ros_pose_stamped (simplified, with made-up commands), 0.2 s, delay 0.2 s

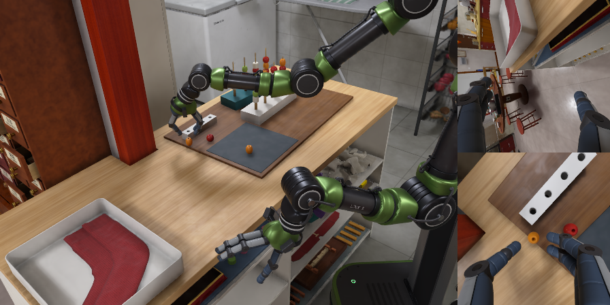R 777 -311 76, 1 -20 -98, -99 -16 2, 40, tips 0 -29 146, 12 28 146, -12 28 147. L 593 353 102, 78 20 -60, -58 -15 -80, 126, tips 0 75 145, 12 -74 147, -12 -74 147. Base. Camera 581 1011 861, 3 -83 -56, -100 0 -6
right_pose: {position: {x: 0.7773, y: -0.3107, z: 0.0757}, orientation: {x: 0.758, y: -0.645, z: 0.067, w: 0.073}}
right_gripper: {position: 0.0402}
right_thumb: {thumb_x: 0.0000, thumb_y: -0.0292, thumb_z: 0.1456}
right_index: {index_x: 0.0115, index_y: 0.0284, index_z: 0.1465}
right_middle: {middle_x: -0.0115, middle_y: 0.0278, middle_z: 0.1467}
left_pose: {position: {x: 0.5926, y: 0.3526, z: 0.1023}, orientation: {x: -0.706, y: 0.548, z: -0.276, w: 0.354}}
left_gripper: {position: 0.1261}
left_thumb: {thumb_x: 0.0000, thumb_y: 0.0752, thumb_z: 0.1454}
left_index: {index_x: 0.0115, index_y: -0.0741, index_z: 0.1465}
left_middle: {middle_x: -0.0115, middle_y: -0.0741, middle_z: 0.1465}
base: {forward: 0.0000, left: 0.0000, turn_left: 0.000}

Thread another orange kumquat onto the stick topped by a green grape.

right_pose: {position: {x: 0.7786, y: -0.3110, z: 0.0588}, orientation: {x: 0.760, y: -0.642, z: 0.071, w: 0.073}}
right_gripper: {position: 0.0343}
right_thumb: {thumb_x: 0.0000, thumb_y: -0.0274, thumb_z: 0.1456}
right_index: {index_x: 0.0115, index_y: 0.0266, index_z: 0.1465}
right_middle: {middle_x: -0.0115, middle_y: 0.0262, middle_z: 0.1467}
left_pose: {position: {x: 0.5929, y: 0.3528, z: 0.1020}, orientation: {x: -0.706, y: 0.548, z: -0.276, w: 0.354}}
